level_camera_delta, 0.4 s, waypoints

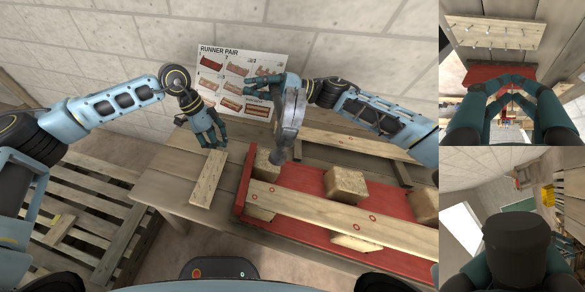R 96 249 441, -98 0 21, -7 95 -31, 0, tips 19 20 129, 19 29 141, -19 10 139, -19 -11 140. L -2 377 322, 46 88 -11, 24 0 97, 0, tips 18 6 131, 19 -8 131, -19 -7 131, -19 9 131. Base. Head 0 50. Camera 514, 0 77 63, 100 0 0

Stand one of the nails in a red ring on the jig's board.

R500499500495500499500t500534465i500442479m500494499r500500500 L542500395498491500500t500499500i500503500m500502499r500498499 B500500500 E500500
